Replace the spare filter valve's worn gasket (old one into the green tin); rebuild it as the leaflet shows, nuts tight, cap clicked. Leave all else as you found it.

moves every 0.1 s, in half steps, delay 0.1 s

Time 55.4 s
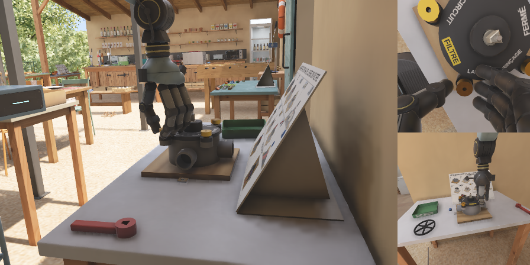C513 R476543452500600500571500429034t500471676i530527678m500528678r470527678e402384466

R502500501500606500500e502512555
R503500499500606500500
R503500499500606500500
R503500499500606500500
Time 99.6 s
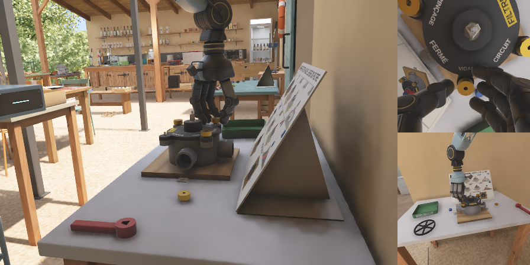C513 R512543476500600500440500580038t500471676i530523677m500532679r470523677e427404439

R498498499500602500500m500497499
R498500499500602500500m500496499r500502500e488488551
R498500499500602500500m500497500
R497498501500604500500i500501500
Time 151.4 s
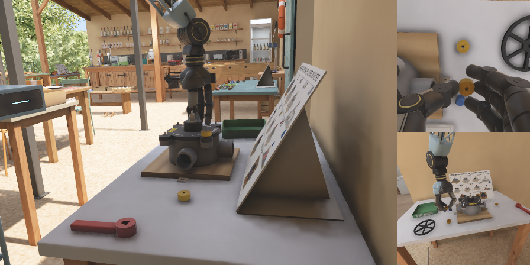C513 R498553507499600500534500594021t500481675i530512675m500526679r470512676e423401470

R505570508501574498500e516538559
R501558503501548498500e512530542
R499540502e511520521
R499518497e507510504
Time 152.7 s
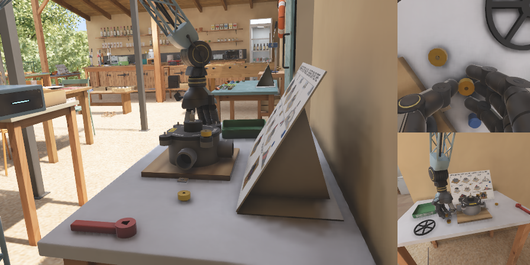C513 R499567508500600500569500572024t500479676i530512675m500527680r470513676e428410481

Rt500499499i500502500r500502500
R500482500500508500500t500495499i500506500m500504499r500506500
R498456499500520500500t500490500i500512502m500506500r500512501
R498432499500540500500t500492501i500512503m500504500r500512502
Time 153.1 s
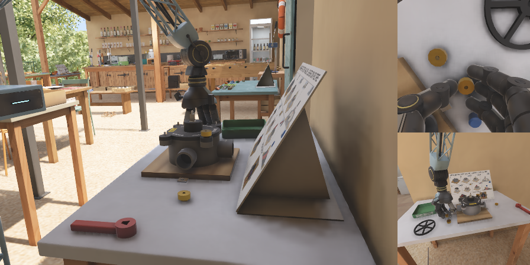C513 R499566508500600500571500571027t500478675i530514675m500528679r470515676e428410481

R499426497500562500500i500510502m500501500r500509502
R500424493500578500500m500498499r500505501
R500424488500582500500m500497499
R501424482499582502500
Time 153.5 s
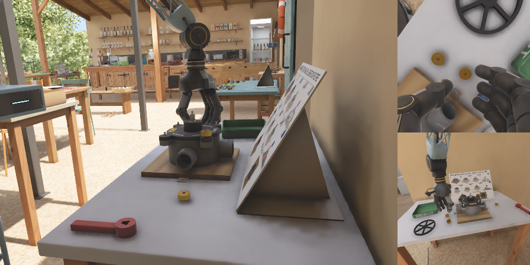C513 R499552508500600500592500538038t500470676i530527678m500532679r470527678e419402484

R502428478501582503500i500501500m500498500
R501432470500584500500
R501436459500584500500
R502444450500582500500
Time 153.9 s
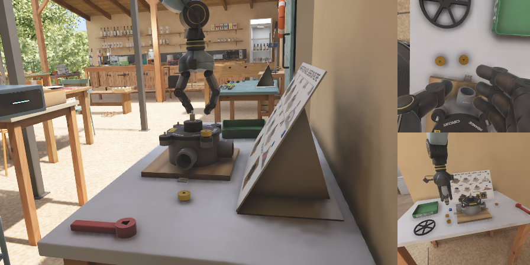C513 R499537503500600500598500481036t500470676i530528678m500529678r470528678e410395486

R505456440501582503500
R506468431499582502500
R504480426500582500500
R503488425500582500500
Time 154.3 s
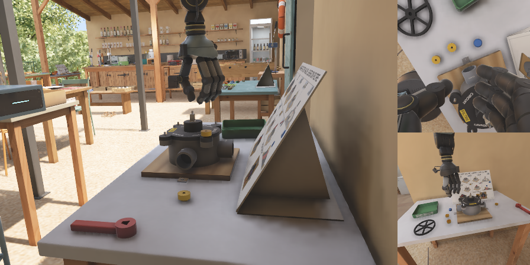C513 R500528492500600500571500429036t500470676i530528678m500529678r470528678e406391486

R504490423500582500500e499502506
R504492423499582502500e503506511
R505494424499582502500
R504492423500582500500
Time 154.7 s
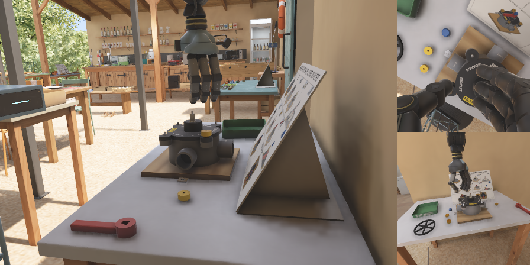C513 R501526477500600500520500402036t500470676i530528678m500529678r470528678e405391487

R505492421500582500500
R504494423500582500500
R505498424500584500500
R505504424500584500500
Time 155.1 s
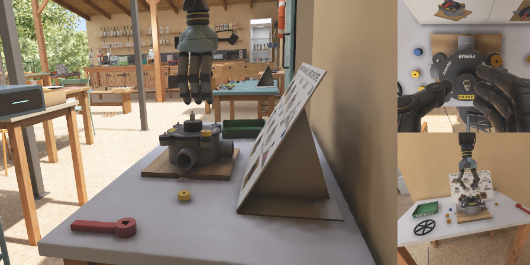C513 R501524461500600501463500407036t500470676i530528678m500529678r470528678e407392487

R503512425500582500500
R503528437499580502500e533536519
R502546453499578502500
R502546473498560499500
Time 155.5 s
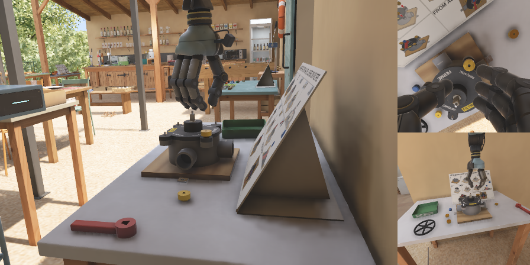C513 R502527446500600501418500443036t500470676i530528678m500529678r470528678e412397488

R501526487498532499500
hold
hold
hold
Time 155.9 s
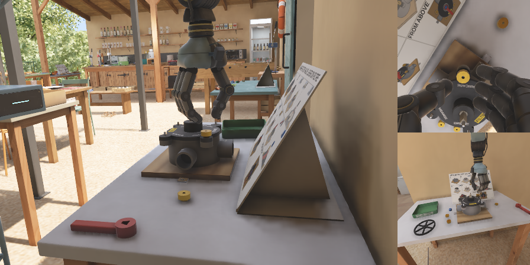C513 R502532443500600500405500468036t500470676i530528678m500529678r470528678e416402491

R503518499
R506534501
R506544501
R503536499
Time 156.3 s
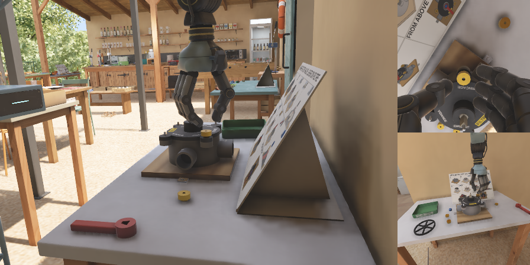C513 R503536443500600500405500468036t500470676i530528678m500529678r470528678e418404491

R499526497
R500520500
R500512500
hold
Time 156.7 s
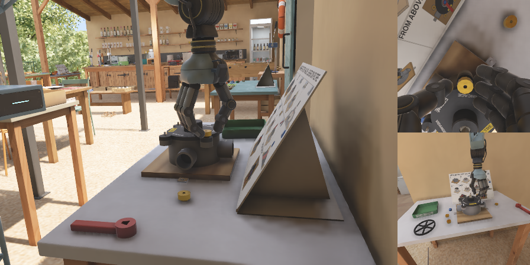C513 R503542443500600500405500468036t500470676i530528678m500529678r470528678e421407491

hold
hold
hold
R502500501500498500500t500504500i500497500m500497500r500496500
R502502501t500507500i500494500m500493500r500493500
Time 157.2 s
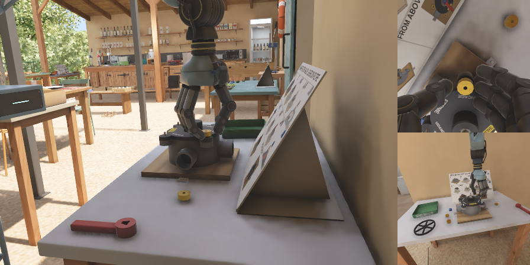C513 R503543443500600500405500468036t500470676i530528678m500529678r470528678e421407491

R502502501500496500500t500510500i500491500m500490500r500490500
R502500501500496500500t500511500i500489500m500501500r500489500
R502500501500496500500t500505500i500496500r500495500
R502500501500496500500t500500499i500496500r500496500
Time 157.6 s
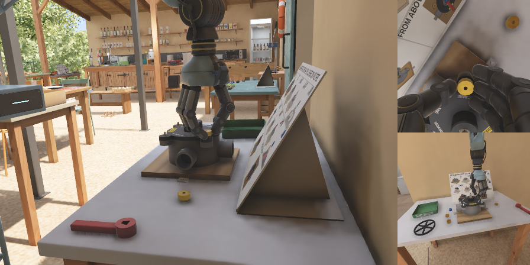C513 R503543443500600500406500466025t500478676i530520678m500526679r470519678e421407491

R500500500500496500500t500504498i500499500m500494499r500498499
R498500499501490498500t500513495i500495498m500489498r500494498
R499500502500460500500t500521491i500491496m500485496r500491496
R497498501500426500500t500522490i500491496m500485495r500491496
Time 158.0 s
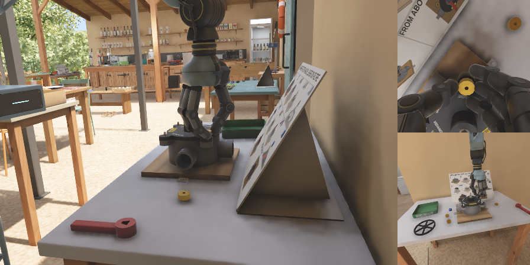C513 R504543443500600500408500462023t500480675i530516677m500527678r470514677e421407490

R496498500500404500500m500484495
R494498499500398500500t500519491m500483495
R495498497500428500500t500519492m500482495
R498498496500466500500i500499500r500499500
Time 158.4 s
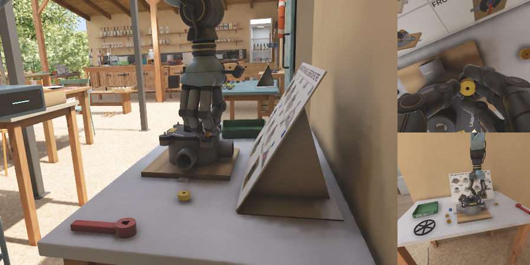C513 R503543444500600500445500417021t500483675i530508674m500528679r470506674e420402482

hold
hold
R496498495500462500500e496492486
R494498494500422500500t500515494i500502501m500483495r500502501
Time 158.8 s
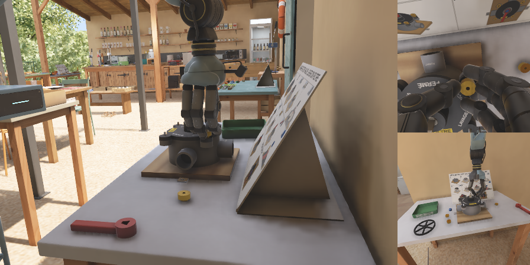C513 R503543444500600500458500409021t500484675i530507674m500528679r470505674e420401480

R494498494500398500500t500513494m500484495
R495498492500394500500t500512495i500503502m500485496r500503502
R497498494501392498500t500511495i500503501m500486496r500503501
R498498492501392498500
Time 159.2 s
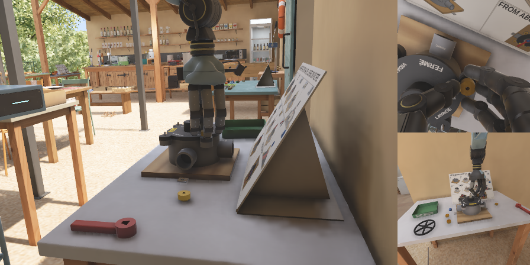C513 R502543444499600500518500402022t500483675i530509675m500528679r470507675e419398473

R498498492500392500500t500511496m500487497
R500498493500392500500m500488497
R501498494500392500500
R502498492500392500500e497494454
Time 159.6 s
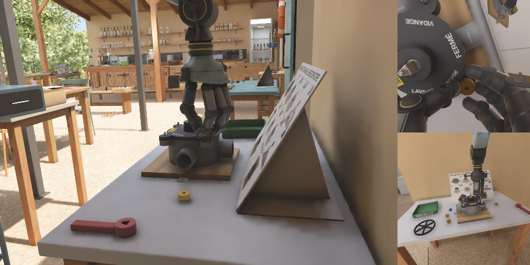C513 R502543444500600500580500440022t500482676i530511675m500527679r470509675e418395462

R504498493500392500500
R503498495500392500500
R504498493500392500500
R505498496498392499500
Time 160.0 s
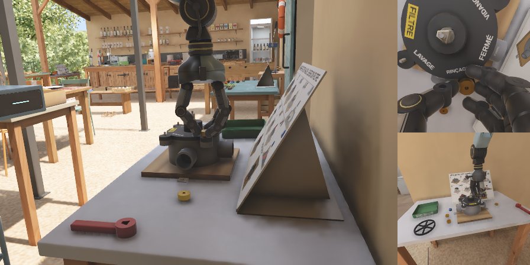C513 R501543443499600500599501511022t500481676i530511675m500527679r470509675e417394452

R505498496501392498500
R506498497501392498500
R506498497500392500500
R507498500498392499500
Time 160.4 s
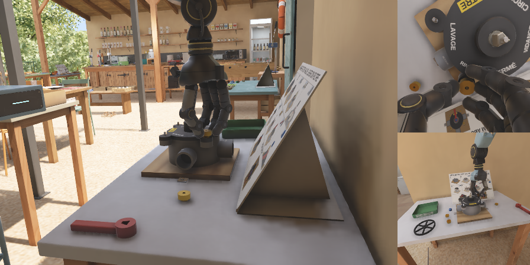C513 R502543442500600500565500576022t500482676i530511675m500527679r470509675e417394442

R506500501500392500500
R506500501500392500500
R505500503500390500500e503510455
R502498504500390500500
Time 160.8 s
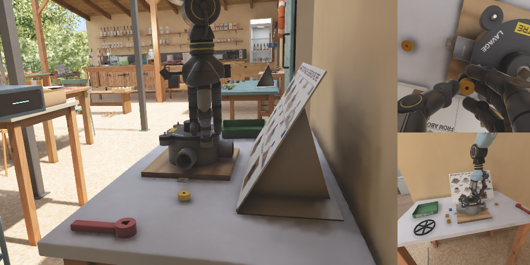C513 R503543441500600500496500600022t500482676i530511675m500527679r470509675e417396432

R502498504500392500500
R502500504500392500500
R501500505500392500500
R500500504500392500500
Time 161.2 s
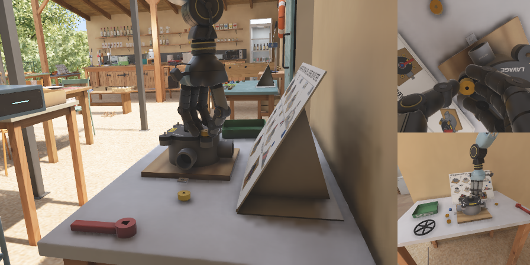C513 R503543442500600500428500570022t500482676i530511675m500527679r470509675e417398422

R500500504500392500500
R498500503500418500500
R496500502500458500500
hold
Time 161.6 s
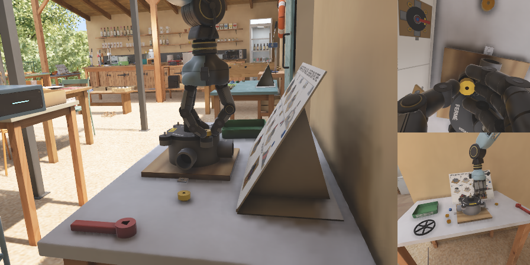C513 R504542443500600500400500507022t500482676i530511675m500527679r470509675e418402413

hold
R500500500
hold
hold
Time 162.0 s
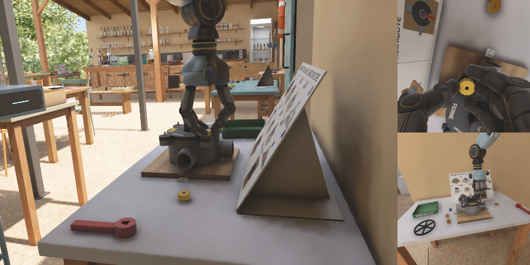C513 R504542443500600500400500502022t500482676i530511675m500527679r470509675e418402412

Rt500510496i500501501
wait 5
R497500501500502500500t500507498m500492498
R496500500500510500500t500502500m500498500
R494500499500542500500t500499500m500501500
R494500499500578500500i500501500r500501500
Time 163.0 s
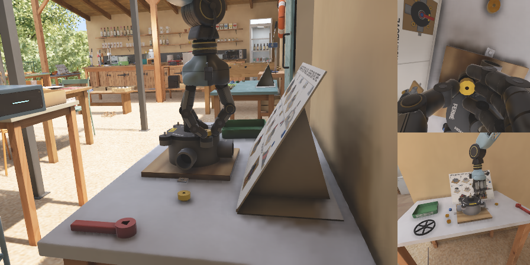C513 R504542443500600500400500505023t500481676i530512676m500527679r470509675e417402412

R497500498500600500500t500500499i500502500m500501500r500502500
R497500498500608500500t500500499m500502500
R497500498500610500500t500498499i500505500m500504500r500504500
R497500498500608500500t500492499i500510501m500507499r500512501
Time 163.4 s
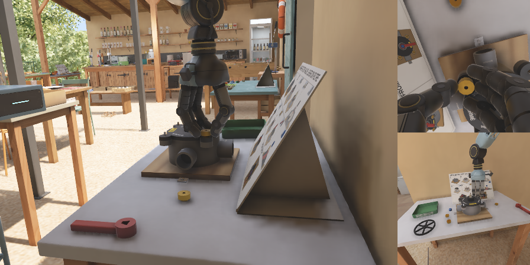C513 R503542442500600500421500562026t500479676i530514676m500529679r470511675e417399420

R498500499500606500500t500490499i500512501r500514502
R498498499500606500500m500502499r500512502
R497498501500608500500t500497500i500506501m500499500r500507502
R497498501500608500500m500497500r500504501
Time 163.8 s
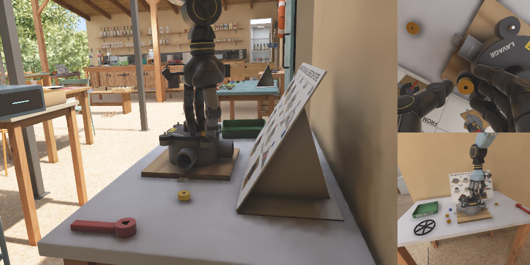C513 R503543442500600500485500599041t500470675i530525677m500535678r470523677e417396430

R497500501500606500500m500497500
R498500499500606500500m500497500e502494552
R497500501500606500500m500497500
R499498502501606498500m500497500
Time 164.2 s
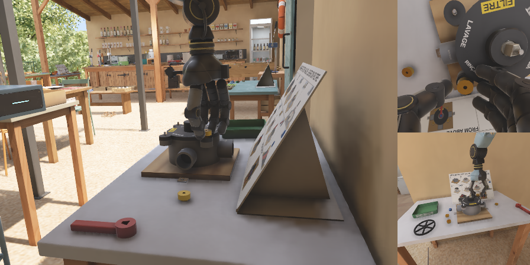C513 R502543442500600500557500582038t500470675i530527678m500532678r470527678e417394440

R499500502501606498500m500497500
R499500502502608501500
R498500503502608501500
R501500503500606500500
